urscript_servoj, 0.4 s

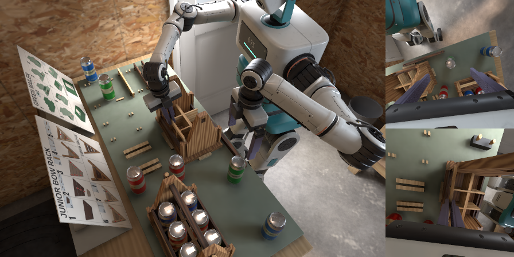R joints 101 -8 -106 53 -63 89 135, 485 59 144, -16 -1 -99, -97 -20 16, 7. L joints 130 73 -100 124 -64 107 -126, 319 314 276, 0 0 -100, 0 100 0, 128. Torso joints 389. Base. Camera 631 749 967, -20 -59 -78, -95 32 0
servoj([1.7702, -0.1345, -1.8534, 0.9177, -1.0963, 1.5466, 2.3626]) # right
rq_move(242) # right
servoj([2.2610, 1.2785, -1.7390, 2.1627, -1.1220, 1.8625, -2.2047]) # left
rq_move(0) # left
set_torso([0.389])
set_base([0.000, 0.000, 0.0000])

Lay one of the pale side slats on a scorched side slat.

servoj([1.7734, -0.1197, -1.8621, 0.9477, -1.1073, 1.5246, 2.3889]) # right
rq_move(255) # right
set_base([0.000, 0.000, 0.0002])
